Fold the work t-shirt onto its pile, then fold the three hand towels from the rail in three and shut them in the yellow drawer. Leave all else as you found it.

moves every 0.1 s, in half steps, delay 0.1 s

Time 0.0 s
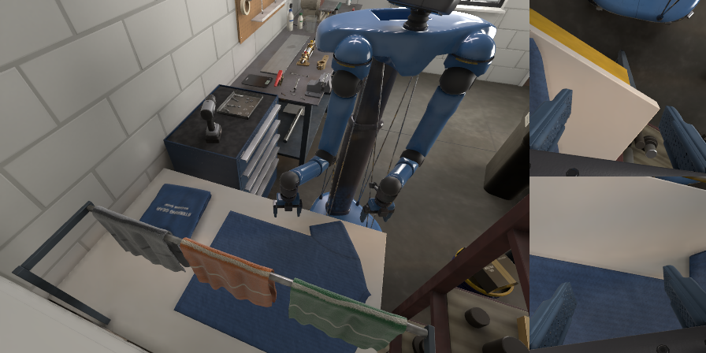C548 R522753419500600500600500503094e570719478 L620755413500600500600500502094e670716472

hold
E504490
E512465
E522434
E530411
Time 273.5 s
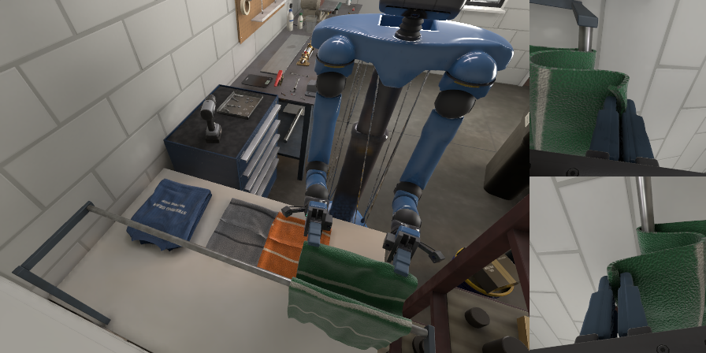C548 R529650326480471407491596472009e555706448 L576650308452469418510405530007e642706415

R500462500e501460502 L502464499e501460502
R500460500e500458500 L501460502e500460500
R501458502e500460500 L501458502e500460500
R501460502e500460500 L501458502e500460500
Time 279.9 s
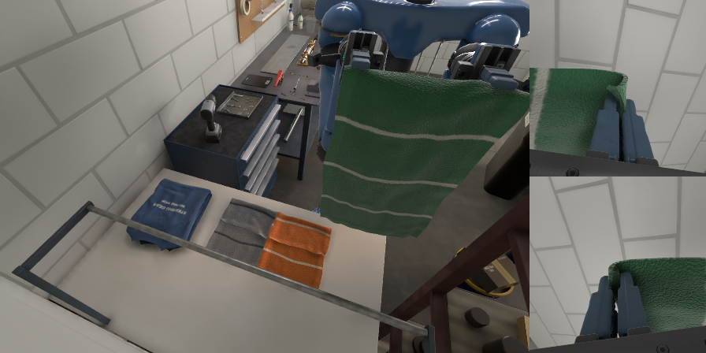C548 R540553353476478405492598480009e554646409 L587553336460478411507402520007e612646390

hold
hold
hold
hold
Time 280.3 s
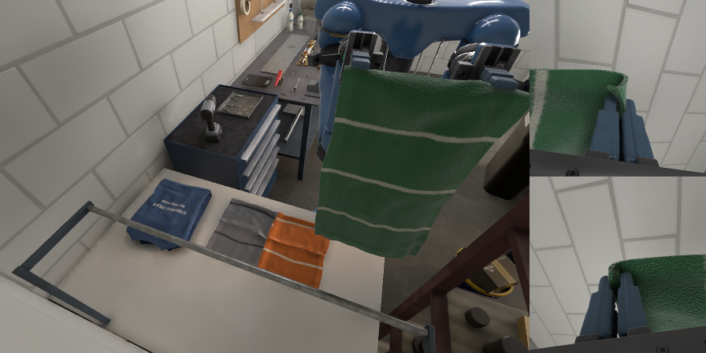C548 R540553353476478405492598480009e554646409 L587553336460478411507402520007e612646390

hold
hold
hold
hold
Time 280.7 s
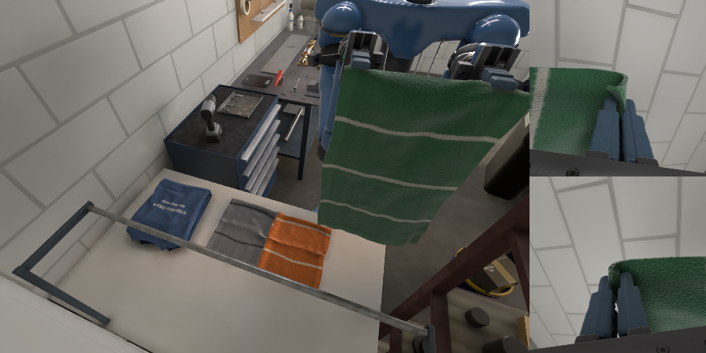C548 R540553353476478405492598480009e554646409 L587553336460478411507402520007e612646390

hold
hold
hold
hold
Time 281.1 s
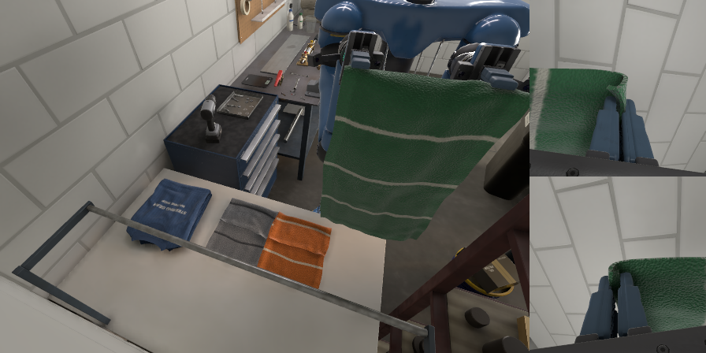C548 R540553353476478405492598480009e554646409 L587553336460478411507402520007e612646390

hold
hold
R502512499502500499500 L502512499500498500500
R503526496504500498500 L505526496503498501500
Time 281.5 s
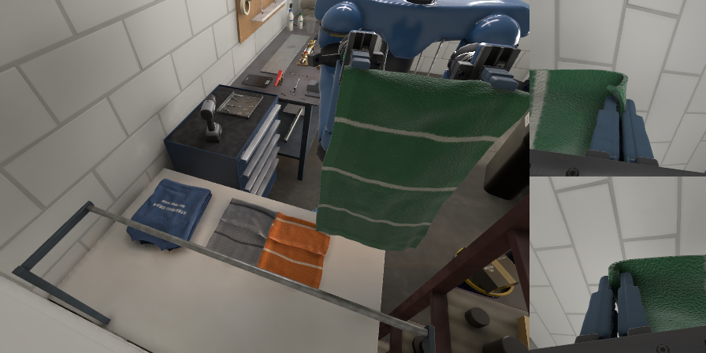C548 R540553353476478405492598480009e554646409 L587553336460478411507402520007e612646390

R506540495505498497500 L506538495506498499500
R510548493505498497500 L508548494508496498500
R511558490508498498500 L509560491508494498500
R511564490510496497500 L510564488508494498500
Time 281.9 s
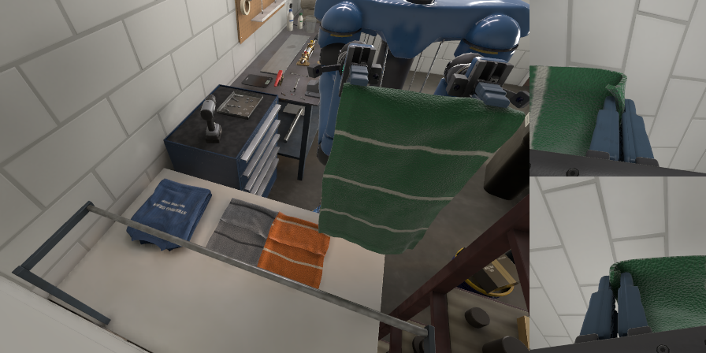C548 R541562352476482405494598483009e555652412 L588561334462482409506402517007e614651392

R511566490509496496500 L512564488510496497500
R510564488509498496500 L510566488510496497500
R510566488510498497500 L511566490510494497500
R510566488510498497500 L511566490510494497500
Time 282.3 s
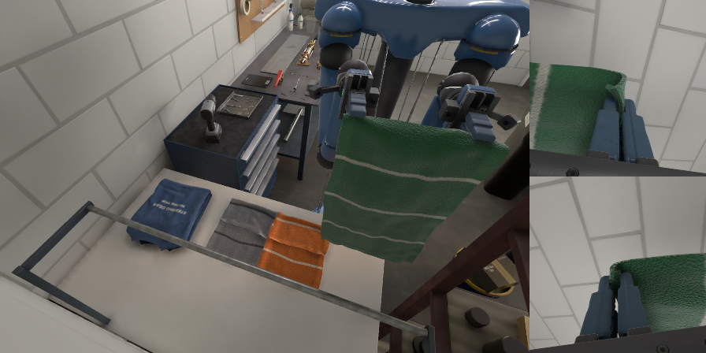C548 R543578349478490403497600491009e558663421 L590578331466490407504400509007e621663398

R511566490510498497500 L511566490509494496500
R511566490510496497500 L508566489509494496500
R511564490509496496500 L508564489508496498500
R508564489509498496500 L510564488508496498500
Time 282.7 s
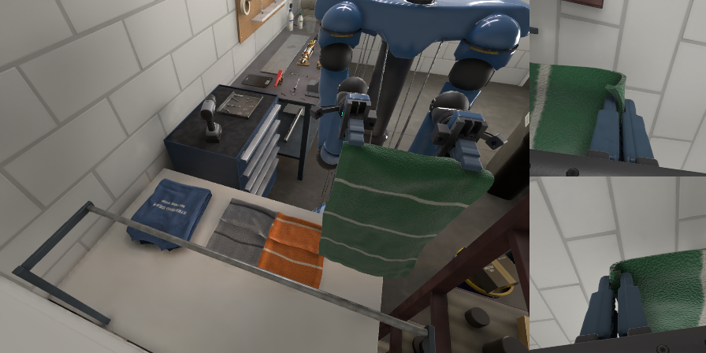C548 R545591347480497402499600497009e559669426 L592591329469497405501400503007e625669403

R510566488510498497500 L513566489509494496500
R511566490508496498500 L511566490509494496500
R511566490509496496500 L510566488510494497500
R508566489509498496500 L510566488510494497500
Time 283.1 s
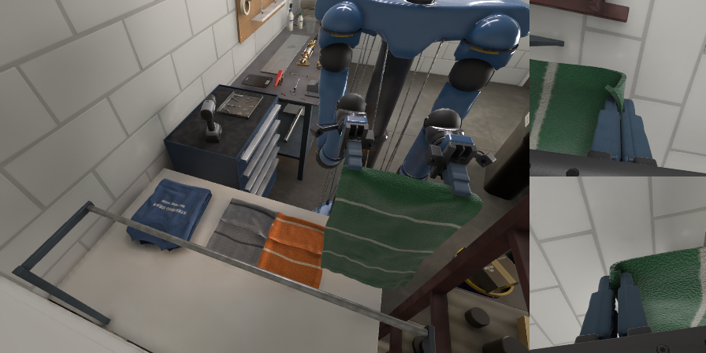C548 R548606344482504402501600504009e560676434 L595606327473504404499400496005e631676409

R510566488510498497500 L511566490509494496500
R511566490510498497500 L511566490511496495490
R511564490510498497500 L510566488509496496500
R510564488508496498500 L510564488509494496500
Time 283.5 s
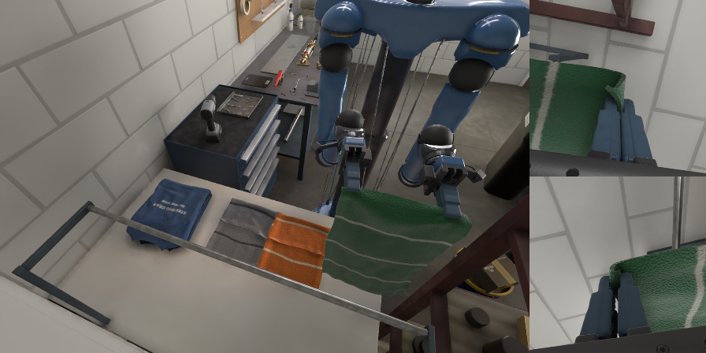C548 R550622342484513402504599512009e561682443 L597622324478513403496401488005e637683416

R511560490507496496500 L509560491509494496500
R507554492507498496500 L507552492507496496500
R505542493505498497500 L505544493507498496500
R505532496506498499500 L506532495505498497500
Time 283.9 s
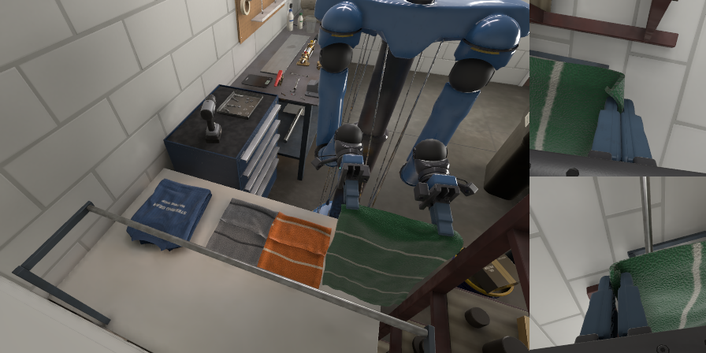C548 R552635339487519403506598518009e562685449 L599635322481518403493402482005e641685420

R504516498 L504516498
R503504501500500500500
hold
hold
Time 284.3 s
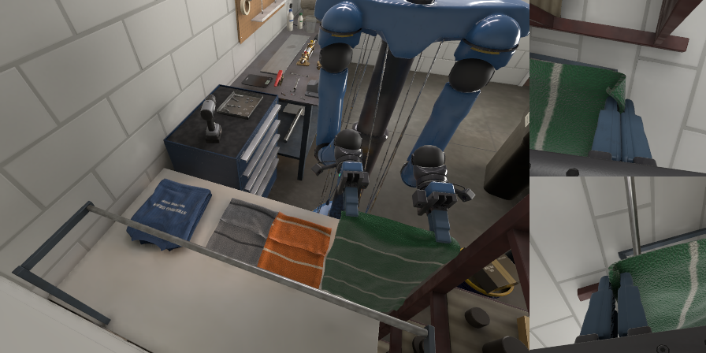C548 R553638339488520403506598520009e562686449 L600638321482520404493402481005e642686420

hold
hold
hold
hold
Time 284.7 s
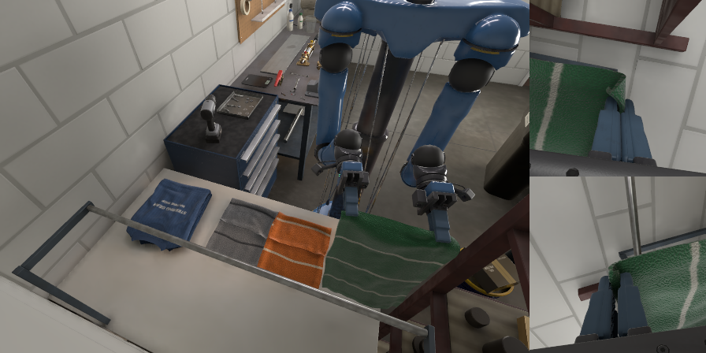C548 R552638339488520403507598520009e562686450 L599638321482520404493402481005e642686420

hold
hold
hold
R500500500
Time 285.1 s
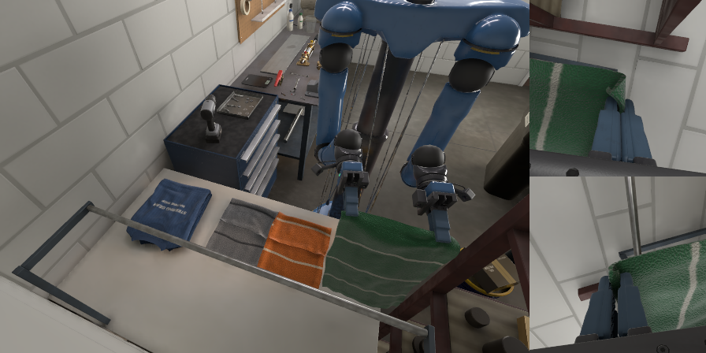C548 R553638339488520403506598520009e562686450 L599638321482520404493402481005e642686420

hold
hold
hold
hold
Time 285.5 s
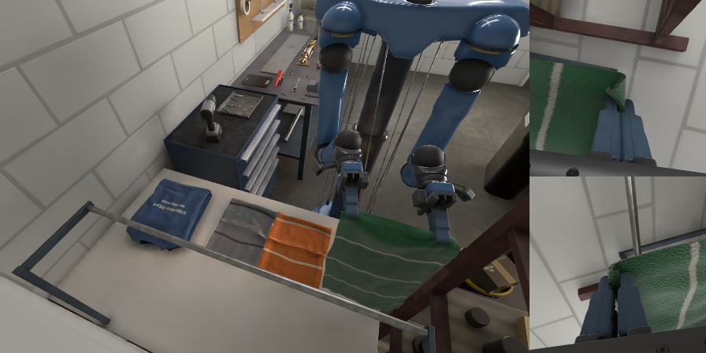C548 R552638339488520403506598520009e562686450 L599638321482520404493402481005e642686420

hold
hold
hold
hold
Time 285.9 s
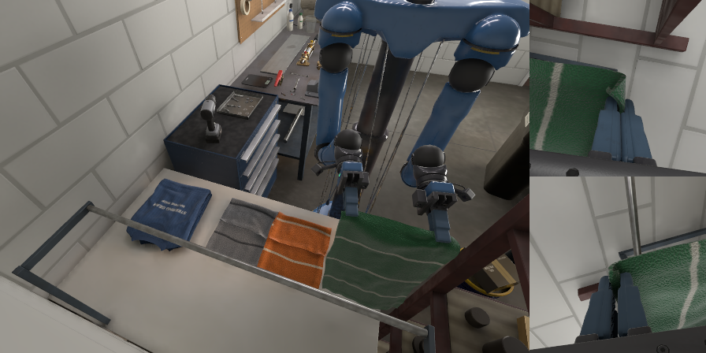C548 R552638339488520403506598520009e562686450 L599638321482520404493402481005e642686420

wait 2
R499510503502500499500 L501512502502500499500
R499522503504500500500 L501524502505500497500
R501532502504500500500 L502534504505500497500
R502540504505500497500 L503540505508500498500
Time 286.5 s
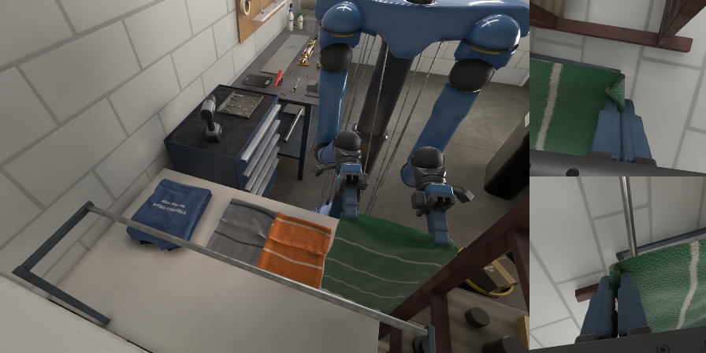C548 R552641339488522403507597521009e562686451 L599641321482522404492402479005e642686421

R504548507507500496500 L504548507508500498500
R503550510508500498500 L504552509509500496500
R503552512510500497500 L503554512509500496500
R505552515510500497500 L505552515510500497500
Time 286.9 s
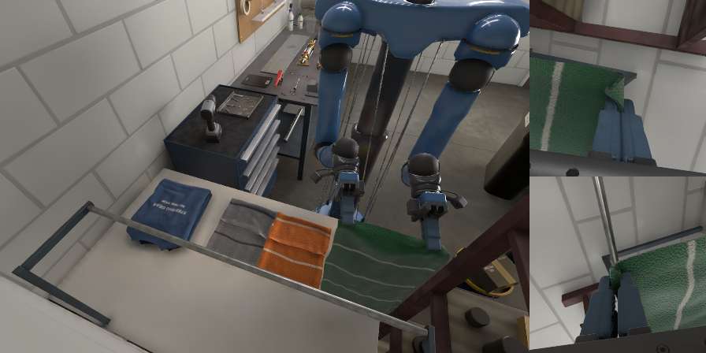C548 R553651340488527404508596526009e562688456 L600651322483527405490404474005e645689426

R507552519512500497500 L507550519512500497500
R509548522512502497500 L509548522512500497500
R512542530510504497500 L512542530512502497500
R514536538510504497500 L514536538512504497500
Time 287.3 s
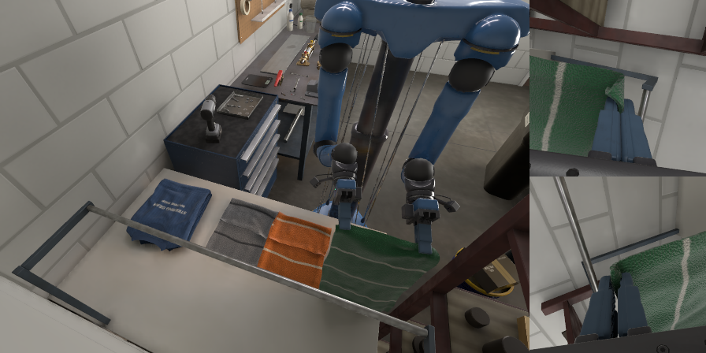C548 R554663344488535407511593534009e563690462 L601662326484535408488406467005e649691431

R516532541511504499500 L516530541510504497500
R517528543509506500500 L517528543508502498500
R517528543509506500500 L517530543511502499500
R517528543510504497500 L517530543511504499500
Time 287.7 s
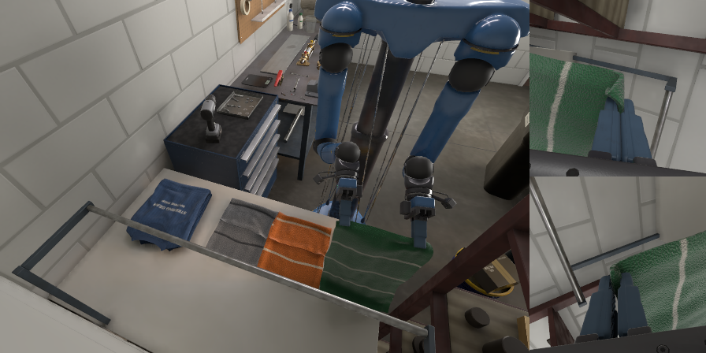C548 R558670353485542411513591540009e564692470 L605670335482542411485409461005e654693438

R516532541510504497500 L516532541512504497500
R515534540511504499500 L515534540512502497500
R515536540513502498500 L513536540512502497500
R515536540512502497500 L515536540512502497500
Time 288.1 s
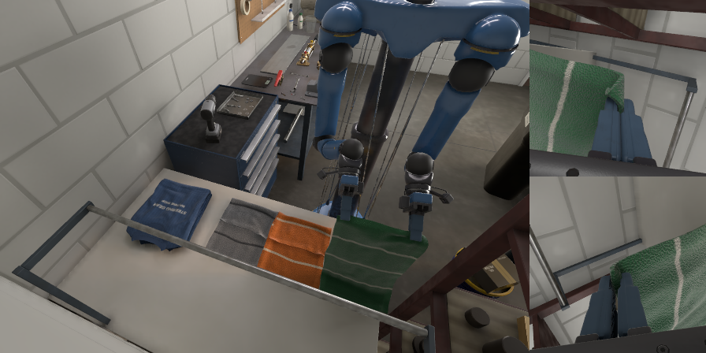C548 R561677362483549415516587547009e564694478 L608677344481549415483413454005e660694446

R515536540512502497500 L515536540512502497500
R514536538512502497500 L515538540513502496500
R514538538513502496500 L514538538513502496500
R514538538514502497500 L514536538514502497500
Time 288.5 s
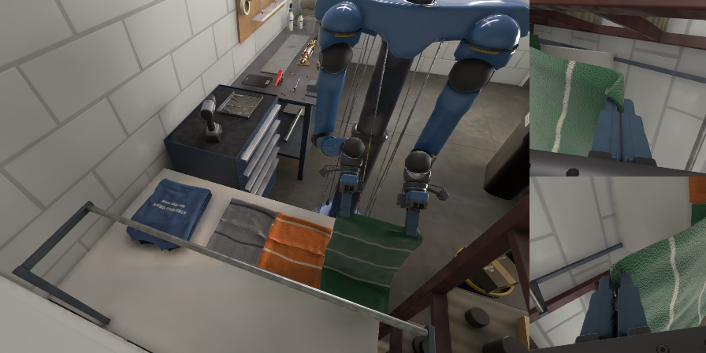C548 R564685371483557420519582554008e564694485 L612685353481557420480418446005e665694453

R514538538514502497500 L514538538514500497500
R517538539513502496500 L515540540515500495500
R515538540513502496500 L515538540515502495500
R514538538514502497500 L514538538513502496500
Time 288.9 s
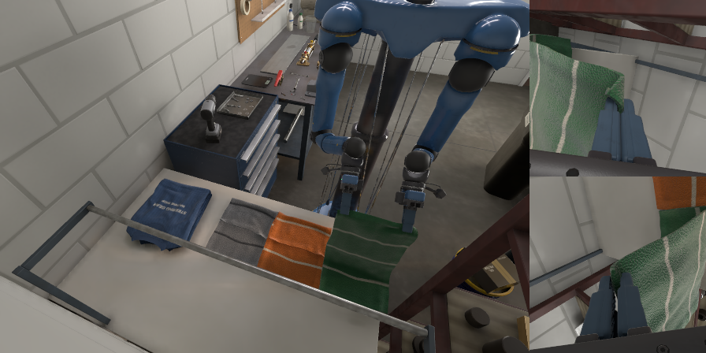C548 R568694379483565426522575562008e563694491 L615694362482565427477425438005e670694458

R514538538514502497500 L514538538513502496500
R514538538513502496500 L514538538516502497500
R514538538513500496500 L514538538516500497500
R516538537516500497500 L515540540516500497500
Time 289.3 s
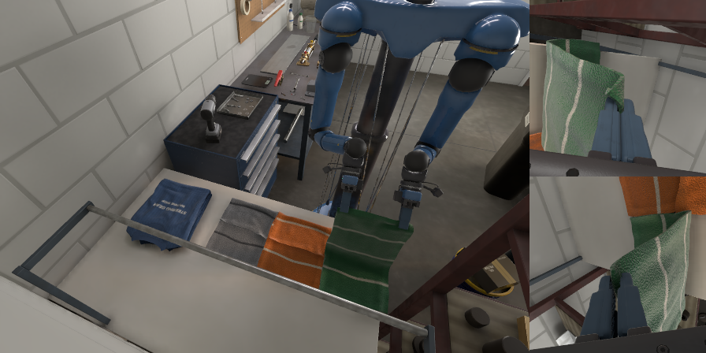C548 R571702388484573434525568569008e561694496 L618702370483573434474432431005e675693464

R515540540516502497500 L514540538516502497500
R514538538514502497500 L514540538515502495500
R514540538516502497500 L514538538515502495500
R514540538516502497500 L515538540516502497500
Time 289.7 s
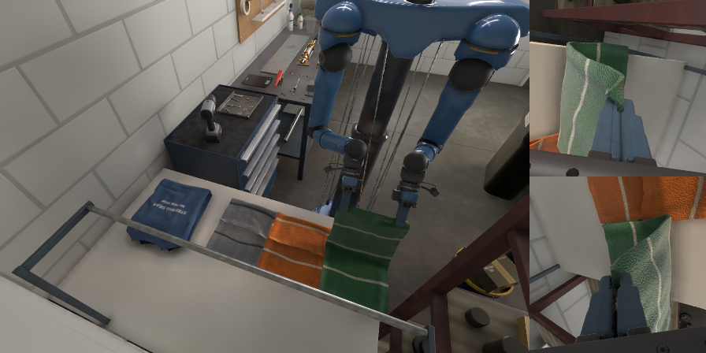C548 R574712397485582444527558577008e559694501 L621712380485582444471442424005e680691469

R516538537516502497500 L514540538518502496500
R516538537516502497500 L514540538518502496500
R514540538516502497500 L514540538518500496500
R514540538516502497500 L516540537518500496500
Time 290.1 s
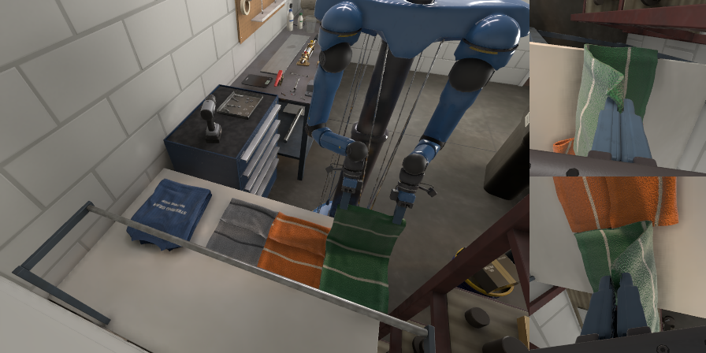C548 R577720404486587453530548582008e558693503 L624720387486588454469452418005e682690472

R514540538518502496500 L514540538516502497500
R514540538518502496500 L514540538516502497500
R512536534516502497500 L512536534516500497500
R512532530513500496500 L512532530516500497500
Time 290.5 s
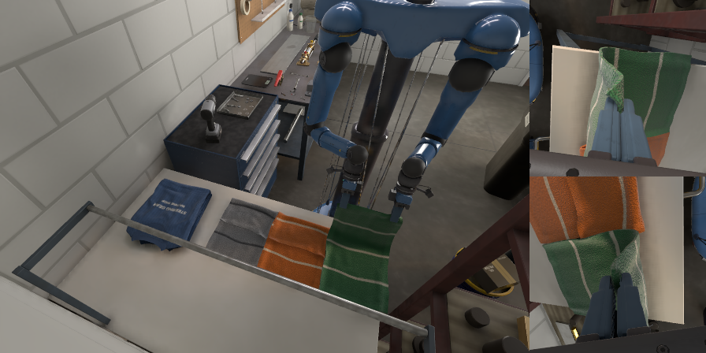C548 R580729413488593465533537587008e557693505 L627729395489593465467463413005e685689476

R509526522512500497500 L510526524514500497500
R506518517508500498500 L506518517510500497500
R503508510504500500500 L503510510
R502502504
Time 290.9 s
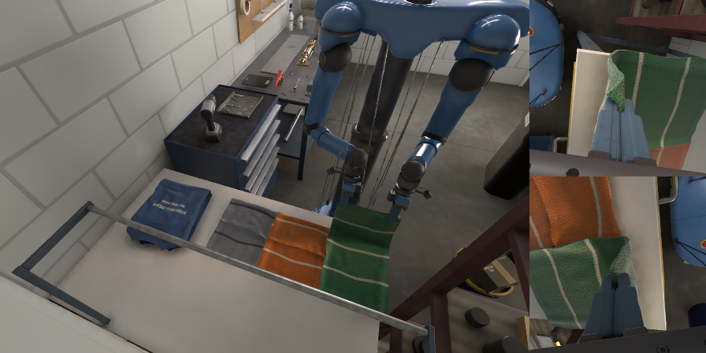C548 R582735418490596474534528590004e556693505 L629735400490596474467472410005e686688477

hold
hold
hold
hold
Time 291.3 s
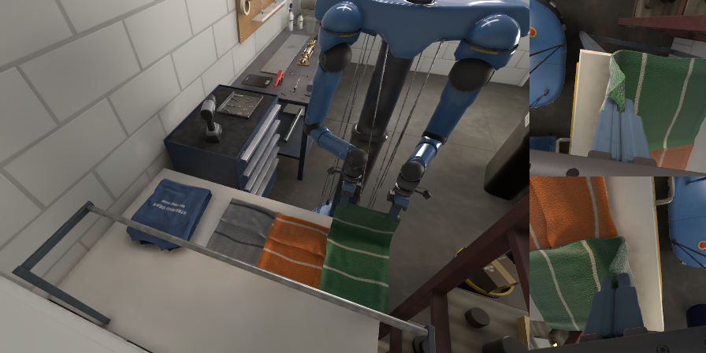C548 R583735419490596474534528590004e556693505 L629735401491596474466473410005e686688477

hold
hold
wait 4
R500504500 L500504500
R500518500e501518502 L501518502e501516502
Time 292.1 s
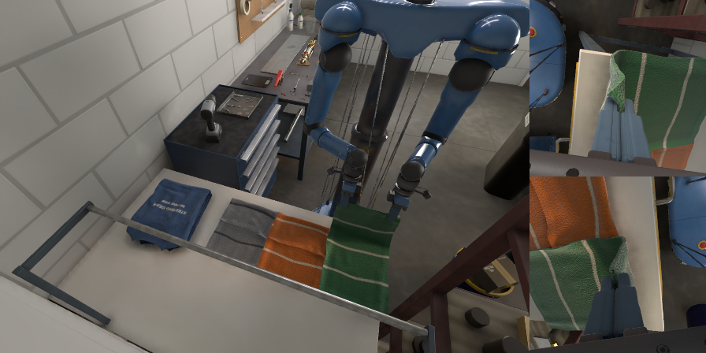C548 R583735419490596474534528590004e556693505 L629735401491596474467473410005e686688477

R498534501e501534502 L501534502e501534502
R498544501e499542503 L500542500e499542503
R500544500e500540500 L499544498e498540501
R500538500e500540500 L500538500e498540501
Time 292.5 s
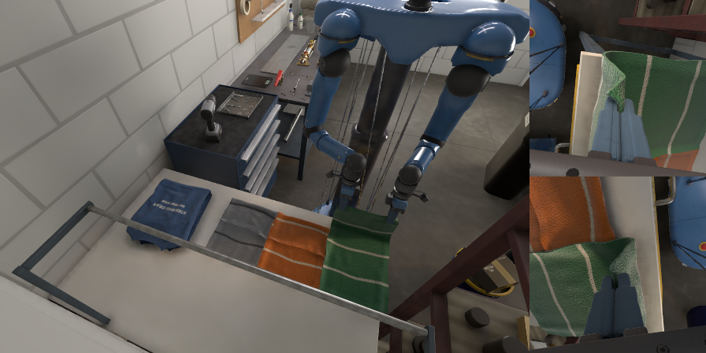C548 R582742419490596474534528590004e556699506 L629742401491596474466472410005e686694477

R500524500e500536500 L500524500e498534501
hold
hold
hold
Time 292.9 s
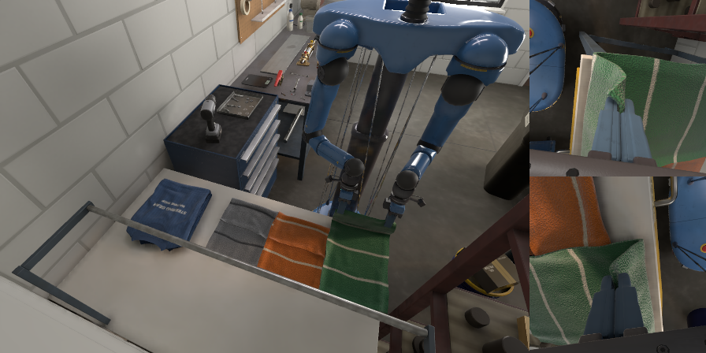C548 R582748419490596474534528590004e556705505 L629748401491596474467472410005e686701477

hold
hold
R499502494502500499500 L500502496502500499500
R497506486504500498500 L497504490504500500500
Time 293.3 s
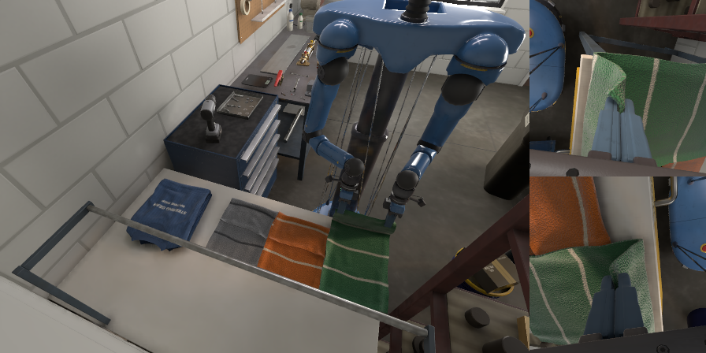C548 R582748418490596475534527590004e556705505 L629748401491596474466473410005e685701477

R494508478505500497500 L497508484508500498500
R492508475507500496500 L497510479509500496500
R492510470509502496500 L495510476509502496500
R491512469512502497500 L494510474510500497500
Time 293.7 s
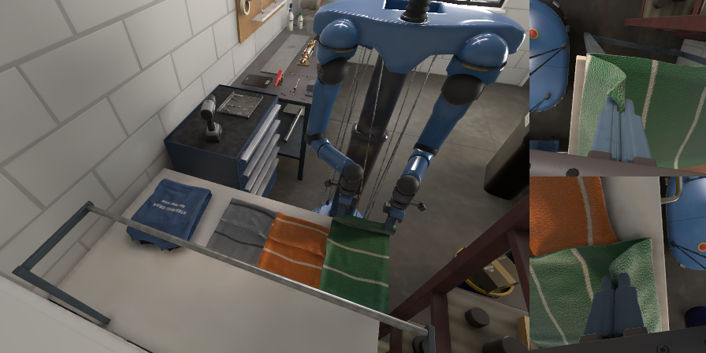C548 R581749414492597479534522591004e559706501 L629750397492598479466478409005e681703474

R490512469512500497500 L493512472512500497500
R491514469511500495500 L493514472513500494500
R490514469511500495500 L492514475513500494500
R490514469512500497500 L492514475512500497500
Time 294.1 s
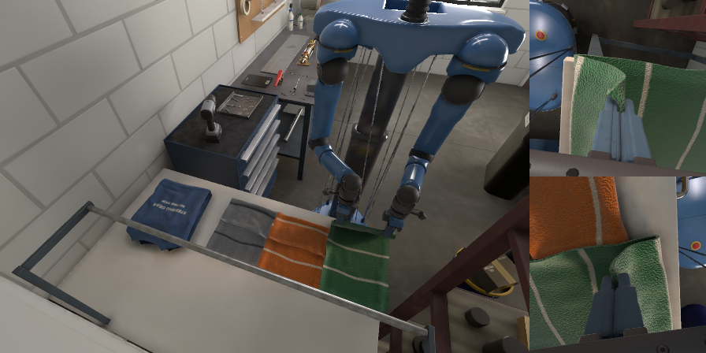C548 R579753406496599488536513593004e563707492 L627752391495599488465487407005e674705466

R490516469512500497500 L491516473512500497500
R488516470513500496500 L491518473513500494500
R489518472513500494500 L490518474514500493500
R491520473513500494500 L490518474515500495500
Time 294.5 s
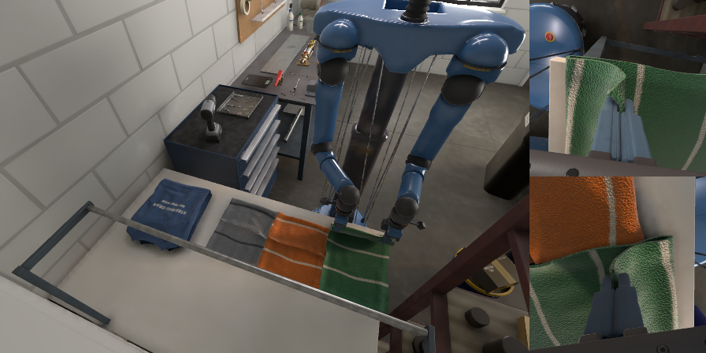C548 R576757399500600498536502593004e565706479 L625757384499600498465498406005e666707453

R490520476515500495500 L490520474515500495500
R490520474515500495500 L490520474515500495500
R490520474513500496500 L491520473515500495500
R490520476513500496500 L491520473513500494500
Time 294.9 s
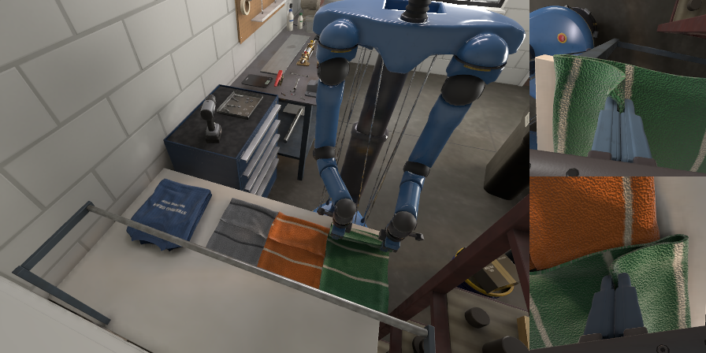C548 R574762393504599510535490593004e565704467 L622761378503599510465511407005e659706442

R490520474513500496500 L490520474513500494500
R490518474511500495500 L490518474512500497500
R490516476507500496500 L490518476510500497500
R491514478505500497500 L492516479507500496500
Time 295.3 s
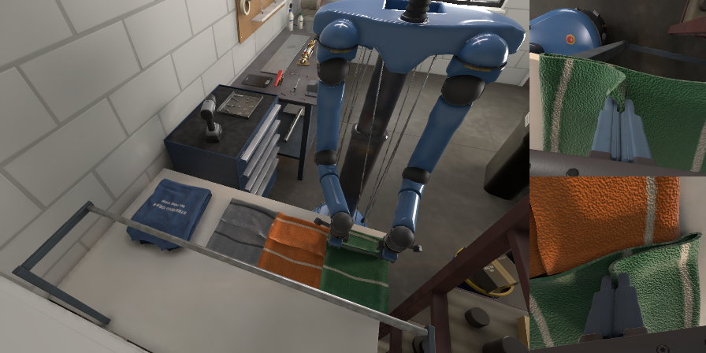C548 R572765388507598518535481592004e565702459 L620765373506598518465519408005e655705434

R493510481505500497500 L494512483505500497500
R496506487 L496508487
R497502495 L496504493
hold
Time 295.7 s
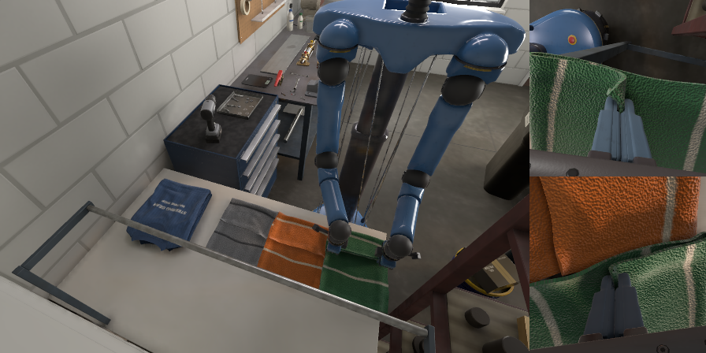C548 R571768384509597521535478591004e564699452 L619768370508597521466522409005e652703428

hold
R500500500
L500498500502500499500
hold
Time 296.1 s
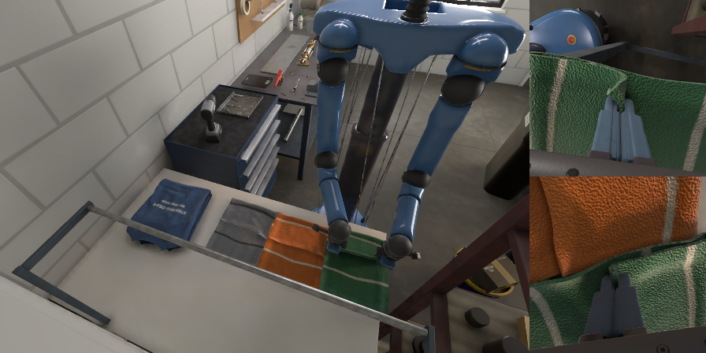C548 R571768385509598520535478591004e564699452 L619768370508598521466522409005e652703428

hold
hold
R500498500503500501517 L502500499500500500517
R501498497503498501500 L500502496
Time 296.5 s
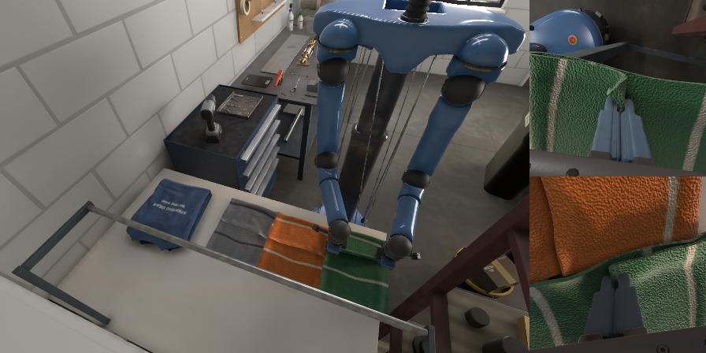C548 R571768384508597521535478591004e564699452 L619768369508597521466523409005e652703427

R499500494 L500502496
R497500495 L500500496
R497500495 L499500494
R496500491498500501500 L496498491498500501500
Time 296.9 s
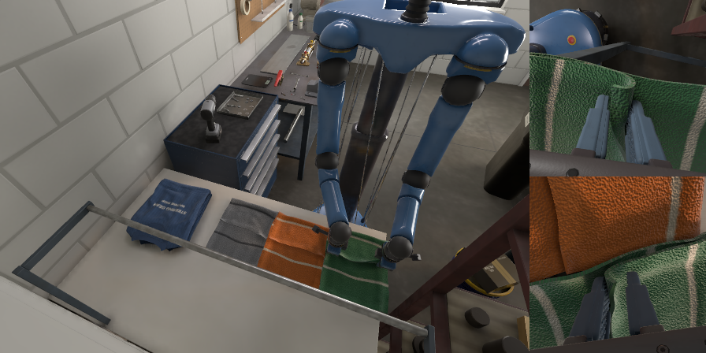C548 R571768383508597522534477591021e564698450 L619768368508597521466523409022e651702426

R492498479493500504500 L492496479493500504500
R490496469487500506500 L487496469485500505500
R487490464481500507500 L487492464481500507500
R488486466477500507504 L486486467478500509504
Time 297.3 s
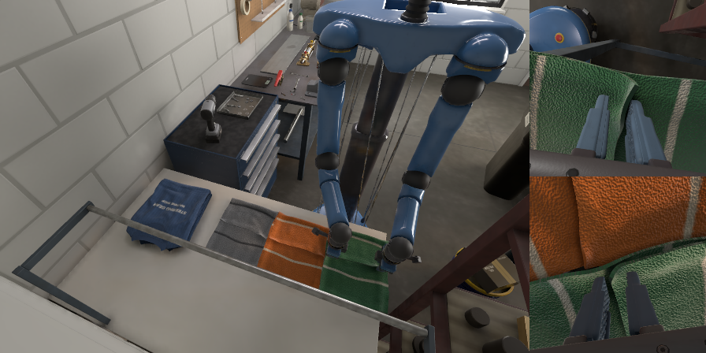C548 R569767378505599515535484592021e564697448 L617768363505599514465515407022e651702425

R490478474476500510500 L490478474476500510500
R494472483478500509505 L494472483478500509505
R496466487479500508500 L497468488479500508500
R496466491481500507500 L496466491481500507507
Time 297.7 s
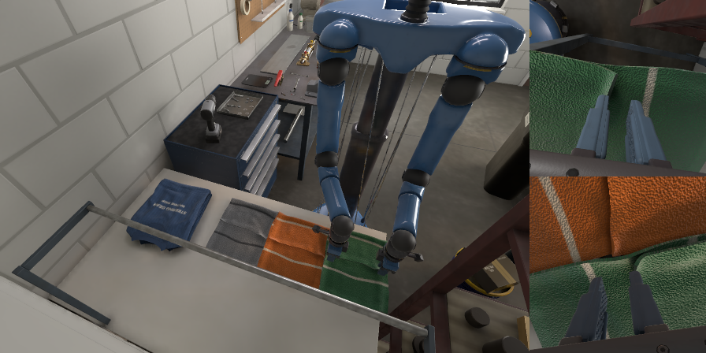C548 R567762373499600498535503594026e564700453 L615763358498600497465496406025e653703429

R496466491481500507500 L496464493483500506500
R498466492483500506505 L497464490483500506503
R498466492485500505500 L498464492483500506500
R498466492485500505500 L496464493485500505500
